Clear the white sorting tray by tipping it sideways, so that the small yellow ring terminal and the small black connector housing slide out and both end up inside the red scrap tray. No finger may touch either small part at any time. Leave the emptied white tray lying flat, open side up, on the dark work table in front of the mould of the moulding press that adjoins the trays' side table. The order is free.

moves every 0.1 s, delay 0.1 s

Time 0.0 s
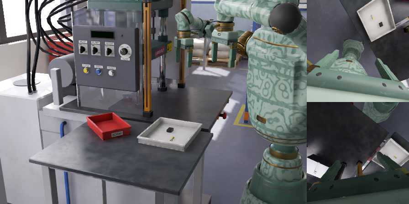C518 R537590665501600501539500408110e572554726 L569571586500600499461500592110e601522521

hold
R500501497500498500500
R499503492501494500500
R496506483502488499500
R492510473502481498500
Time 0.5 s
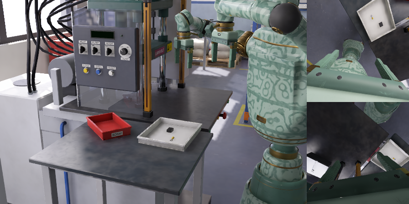C518 R537592663501600502545501411110e570552725 L569571586500600499461500592110e601522521

R489514465502475498500
R487517460502471499500
R487519457501470499500 L501499500
R487521456500470499500
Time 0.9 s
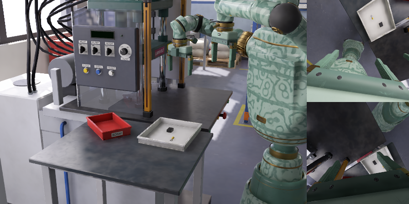C518 R532598648503600506575502434110e559545714 L569571586500600499461501592110e601522521

R486521455500470499500
R485522455500469499500
R486523454500469500500
R486523454500470500500
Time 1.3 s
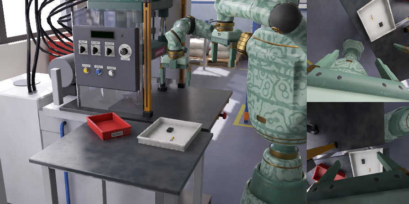C518 R525608629503600509596500473110e546545696 L569571586500600499461501592110e601522521

R486523454499470500500
R487523453499469500476
R487524453499469501500
R487524453500470501468
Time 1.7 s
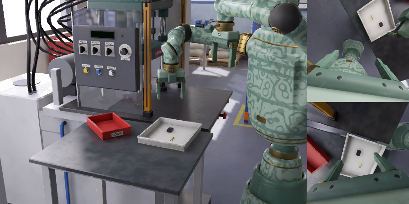C518 R519618609500600509598498518086e538553676 L569571586500600499461501592110e601522521

R488524453500470501500
R488523453499469501475
R489523454499469502500
R490523455500469502500
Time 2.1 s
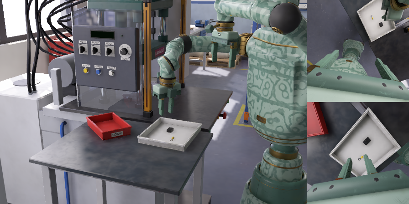C518 R513628589496600508581498559036e535563656 L569571586500600499461501592110e601522521

R492522457500471502500
R493520461499473503500
R495515469499479503500
R497509480499486502500
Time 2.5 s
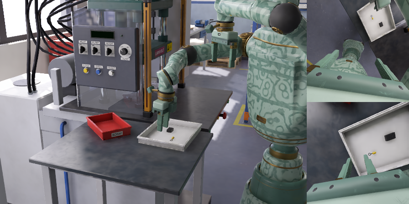C518 R510638572492599506550499587036e539573638 L569571586500600499461500592110e601522521

R498504490500492502500
R499501496
hold
hold
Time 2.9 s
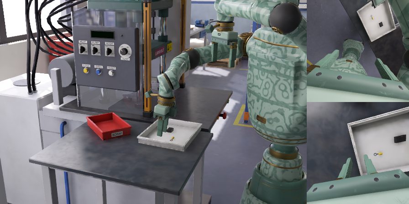C518 R509640568490599505541499591036e542576631 L569571586500600499461500592110e601522521

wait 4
R500498501
hold
R500499500
hold
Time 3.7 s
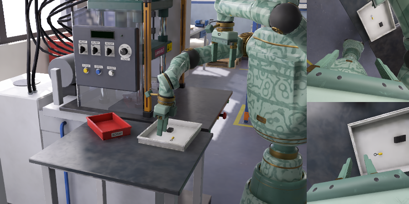C518 R509639568489599505541500591036e541576632 L569571586500600499461500592110e601522521

R500502500
R500510499499500500500
R500519497
R500523497e505510494
R500522499e504509495
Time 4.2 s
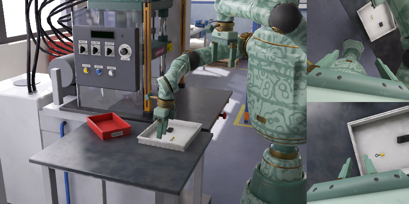C518 R508644567490599504541500591036e542578631 L569571586500600499461500592110e601522521

R500517500
R501512500
R500505500
hold
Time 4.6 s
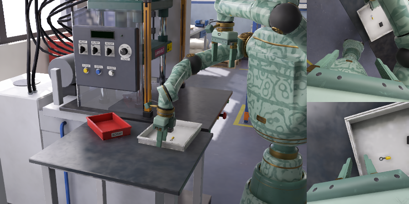C518 R508652567489599504541500591036e544582629 L569571586500600499461500592110e601522521

hold
R501500500500500500464
hold
hold
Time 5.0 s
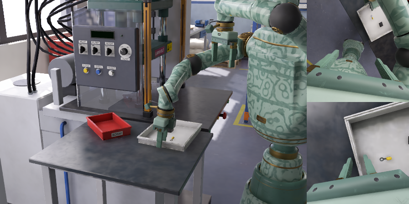C518 R508652567489599504541500591018e544582629 L569571586500600499461500592110e601522521

hold
R501499500
R501497500499500500500
R500495500
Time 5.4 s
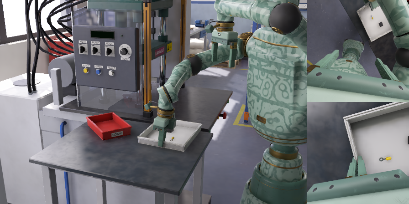C518 R508652567490599505541500591004e544582629 L569571586500600499461500592110e601522521

R500491500
R500487500
R500484501
R501483501
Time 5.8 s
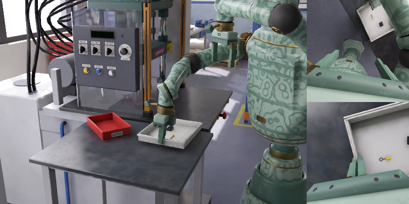C518 R508648567489599503541502591004e543581630 L569571586500600499461500592110e601522521

R501486501
R501490500
R500494501
hold
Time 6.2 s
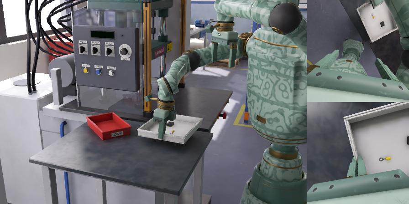C518 R508643567489599503541502591004e542578631 L569571586500600499461500592110e601522521

R501499501502500499500
R501499500
hold
hold
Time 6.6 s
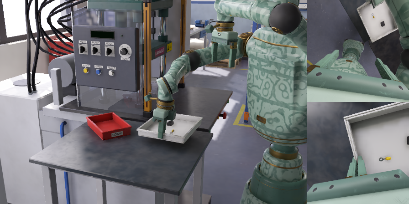C518 R508643567490599504541500591004e542578630 L569571586500600499461500592110e601522521

hold
hold
R502499501
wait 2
R501498501
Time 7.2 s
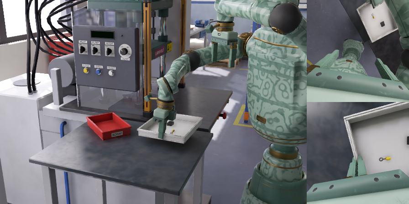C518 R508643567490599504541500591004e542578631 L569571586500600499461500592110e601522521

R498493502499502501500
R493487503496505502500
R487478505492508504500
R482471506490510505500
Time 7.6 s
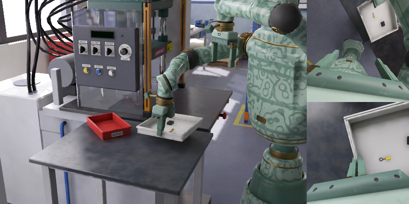C518 R506640568487599500546506589004e541576633 L569571586500600499461500592110e601522521

R480468507489511506500
R479469507489512507500
R479468508489512508500e494485527
R479468508489512509500e495485525
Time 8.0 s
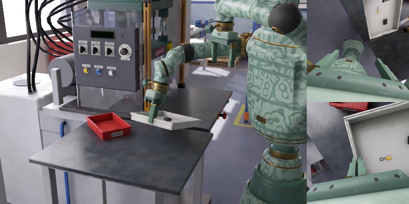C518 R497627570475596485558527577004e537572645 L569571586500600499461500592110e601522521

R479469509490511509500e496488521
R479469509490511509500e498490521
R479469509491512510500e499490518
R480469510491512510500e499490516
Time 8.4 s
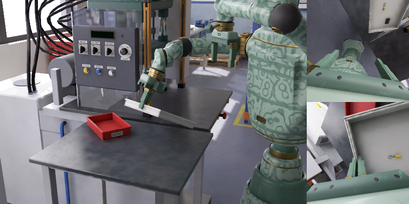C518 R488614574458587476564548560004e535566655 L569571586500600500461500592110e601522521

R480469511491511511500e499491515
R480469512492511511500e500492514
R481470512493511511500e501493513
R482471513493512512500e501494511
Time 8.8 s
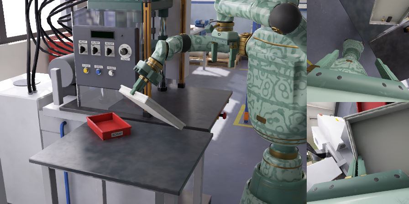C518 R479601579439575474564565541004e535563661 L569571586500600499461500592110e601522521

R481473514493512513500e501495510
R482474514494511513500
R482477515495511513500
R483479516495511513500
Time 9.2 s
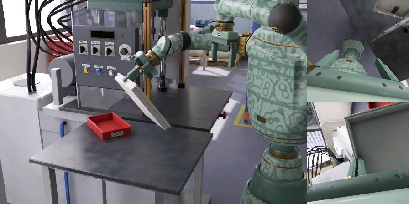C518 R470590585422559479554581523004e535561665 L569571586500600499461500592110e601522521

R483481517495511513500
R483483518495511514500
R484486518496511515500
R485490518497510514500
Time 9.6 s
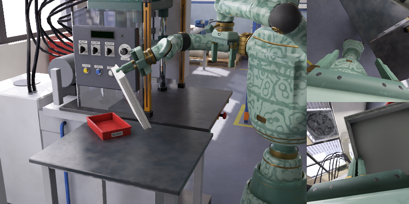C518 R462582592409539489538592509004e535562667 L569571586500600499461500592110e601522521

R489493514498508511500
R494495510499506507500
R499497504500503503500
hold
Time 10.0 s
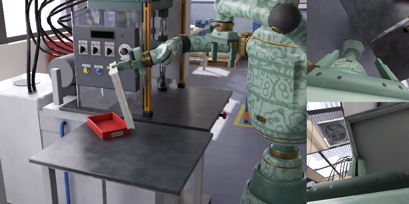C518 R458580598403525499525597503004e535565667 L569571586500600499461500592110e601522521

R501499500500500501500
hold
R501499500499500500500
hold
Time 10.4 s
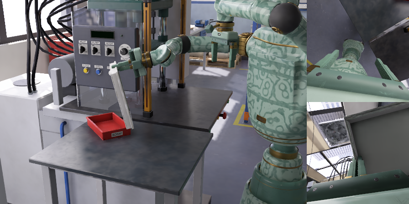C518 R458580598403524499524597503004e535565667 L569571586500600499461500592110e601522521

R501499501
R499498504500502503500
R496497507499504506500
R495498511499507510500e500505497
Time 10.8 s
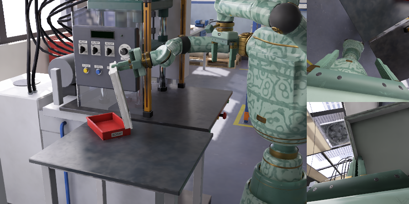C518 R458580599402522500522598502004e535565667 L569571586500600499461500592110e601522521

R495499514499509514500e500509495
R497500514500510516500e500514493
R501501512500510516500e501516491
R507502510500510516500
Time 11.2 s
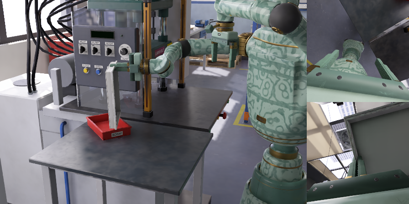C518 R456580604401501513501600500004e535570665 L569571586500600499461500592110e601522521

R512503507501509516500
R517505505502508516500
R520506502502508517500
R524509499502508518500
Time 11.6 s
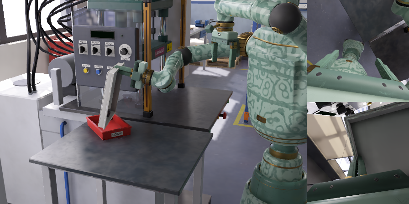C518 R461582607406477525477597503004e536578661 L569571586500600499461500592110e601522521

R528510497503506518500
R527511496503504516500
R524510496502503514500
R518508497502502510500
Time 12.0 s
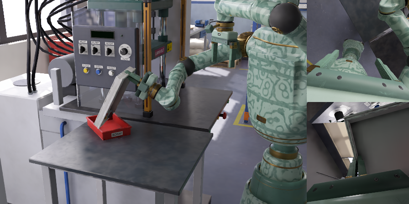C518 R472587605417453531454588510004e540590655 L569571586500600499461500592110e601522521

R512505498502501506500
R506501499501500503500
hold
hold
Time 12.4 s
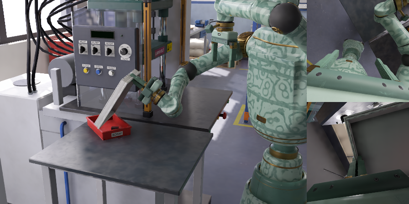C518 R476589604421447531448584512004e542595653 L569571586500600499461500592110e601522521

hold
hold
R502496498499498498500 L503500496
R504493494499496495500e495491506 L505500490
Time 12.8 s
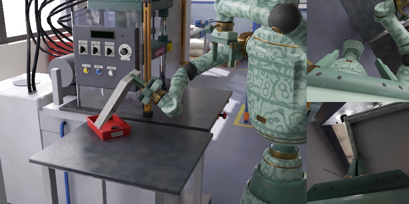C518 R476589604421447530448585512004e542595653 L569571585500600499461500592110e601522521

R506489491499493491500e493485510 L508499485
R508486488498490488500e493483514 L510499482
R509486489498489486500e493483515 L509499484
R509487491499489486500e494483516 L507500488
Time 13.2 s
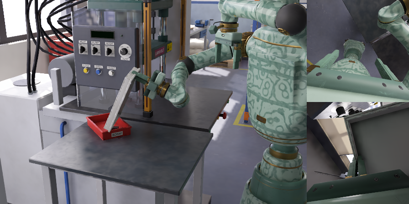C518 R479585600410463522463593503004e539589657 L572571579499600500461500592110e604522515

R509489493500489486500e495483517 L503499494
R510491495500489486500e496483518
R511494497501489486500
R511495498502490485500
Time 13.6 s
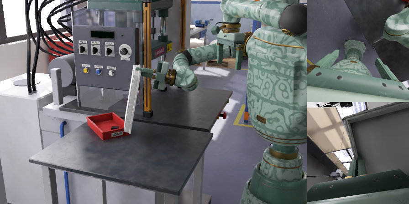C518 R483581597401485506485599499004e537582665 L573571576500600500461500592110e606522512

R512499500502490485500 L501500500
R513501502502489486500
R514504503503489486500
R515506504504489486500e502486522
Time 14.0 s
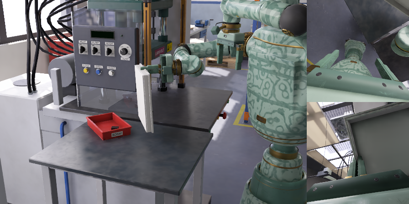C518 R488582597401509490509600501004e537577674 L573571576500600500461500592110e606522512

R516509506505490486500e503486523
R517510507505490485500
R518512508506489486500
R519515510506489486500
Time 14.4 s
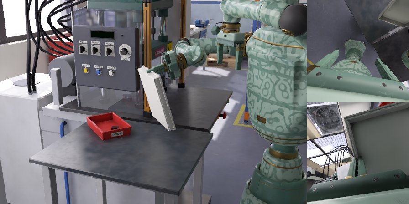C518 R495586599408532476530595511004e539571683 L573571576500600500461500592110e606522512

R519517512507490486500
R520518513508490486500
R522520514508489487500
R522521516509489487500
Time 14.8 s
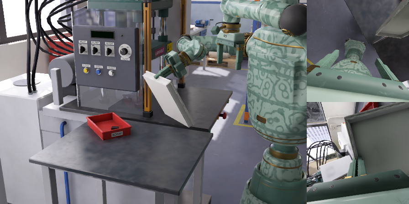C518 R504594604422553467546584527004e542568693 L573571576500600500461500592110e606522512

R523523518510490487500
R524525520510490487500
R524526522510490487500
R524527524511490487500
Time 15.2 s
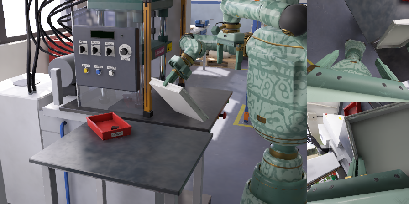C518 R515604612440571464555569546004e547567703 L573571576500600500461500592110e606522512

R525529527512490488500
R525530530513490488500
R525531532514491488500
R524531534514491489500
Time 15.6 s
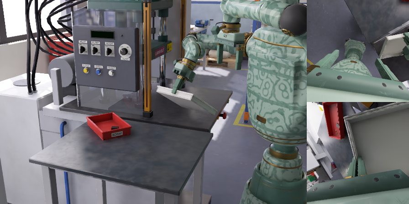C518 R526616623459586470557550565004e554568711 L573571576500600499461500592110e606522512

R523532538514491489500
R522532541515492490500
R521532543516492490500
R520532544516492490500
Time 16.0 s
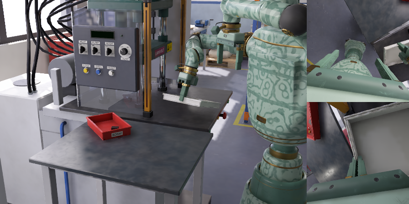C518 R536630639476596484553527580004e561569718 L573571577500600499461500592110e606522512

R517535545516492491500
R515536543514493493500
R510530531510496495500
R506523517507499497500
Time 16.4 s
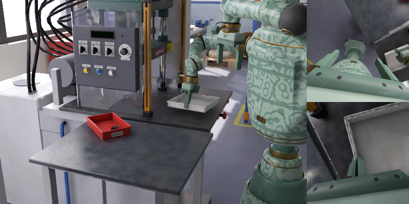C518 R543645657488599500545505589004e567570724 L573571577500600499461500592110e606522512

R503517507
R501513502
R500508500
R500505500
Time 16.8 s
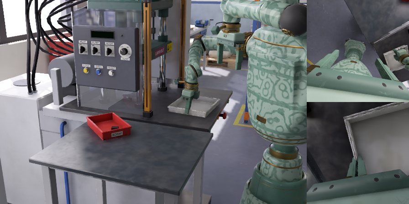C518 R544652660490599505545499589004e567573723 L573571576500600499461500592110e606522512

R500504500
hold
hold
R500499500500500500500
hold
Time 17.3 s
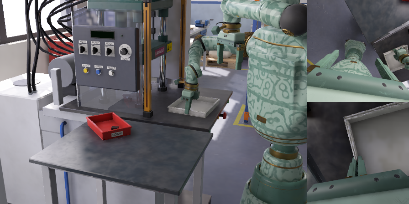C518 R544652659490599505545500590004e566573723 L573571576500600499461500592110e606522512

hold
hold
R500500500500500500526
hold
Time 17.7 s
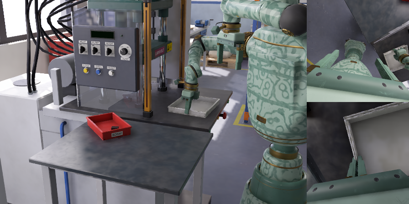C518 R544652659490599505545499590004e566573723 L573571576500600499461500592110e606522512

hold
hold
hold
R501495500499500500500
R501488500
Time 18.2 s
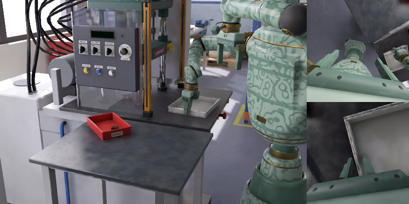C518 R544652659490599505545499590030e566573723 L573571576500600499461500592110e606522512

R500476499
R500465497
R498459491
R496459483500500500540
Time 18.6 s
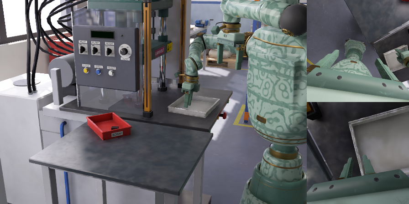C518 R544640659490599504545500589030e568570724 L573571576500600499461500592110e606522512

R495466479500500500540
R496476480500500500540
R497486486500500500525
hold
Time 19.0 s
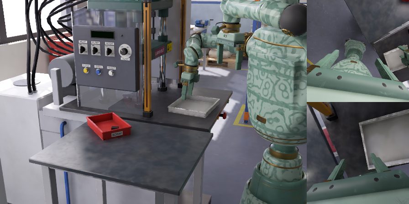C518 R541627650490599504545501590088e562568720 L573571576500600499461500592110e606522512

hold
hold
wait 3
R500500499
hold
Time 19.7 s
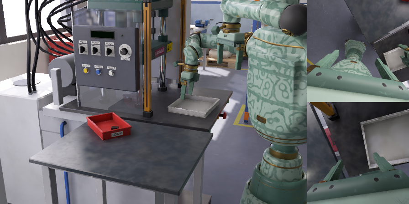C518 R541627650490599504545501589090e561568718 L573571576500600499461500592110e606522512

hold
hold
hold
hold
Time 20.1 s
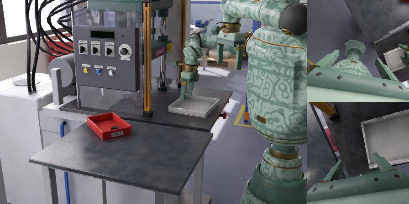C518 R541627650490599504545501589090e560568718 L573571576500600499461500592110e606522512

hold
hold
hold
hold
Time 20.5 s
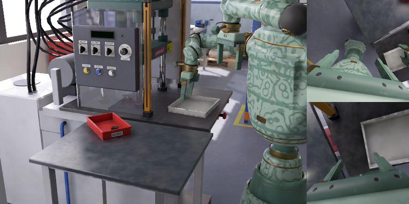C518 R541627650490599504545501590090e560568718 L573571576500600499461500592110e606522512

done
